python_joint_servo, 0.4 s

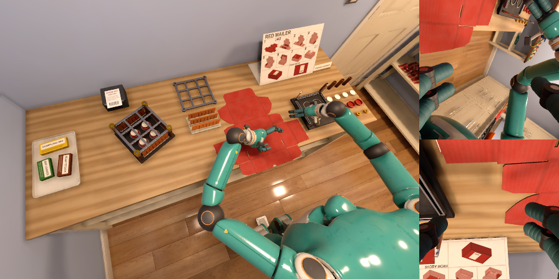R joints 58 41 -29 92 42 -91 -51, 616 -219 118, 51 0 -86, 0 100 1, 80, tips 0 -53 146, 12 45 147, -12 45 147. L joints 64 53 -39 91 -58 68 -37, 482 56 218, -9 -86 -50, 29 -51 81, 81, tips 0 53 146, 12 -45 147, -12 -45 147. Torso joints 482. Base. Camera 274 500 974, 35 -21 -91, -34 -94 8
right.servo_j([1.019, 0.718, -0.502, 1.605, 0.727, -1.582, -0.886])
right.gripper.move(0.080)
right.move_thumb(0.000, -0.053, 0.146)
right.move_index(0.012, 0.045, 0.147)
right.move_middle(-0.012, 0.045, 0.147)
left.servo_j([1.119, 0.922, -0.689, 1.582, -1.008, 1.193, -0.638])
left.gripper.move(0.081)
left.move_thumb(0.000, 0.053, 0.146)
left.move_index(0.012, -0.045, 0.147)
left.move_middle(-0.012, -0.045, 0.147)
torso.move(0.482)
base.move(0.000, 0.000, 0.000)

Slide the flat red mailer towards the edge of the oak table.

right.gripper.move(0.050)
right.move_thumb(0.000, -0.039, 0.146)
right.move_index(0.012, 0.026, 0.147)
right.move_middle(-0.012, 0.026, 0.147)
left.servo_j([0.745, 0.824, -0.455, 1.531, -0.750, 1.009, -0.843])
left.gripper.move(0.064)
left.move_thumb(0.000, 0.044, 0.146)
left.move_index(0.012, -0.039, 0.147)
left.move_middle(-0.012, -0.039, 0.147)
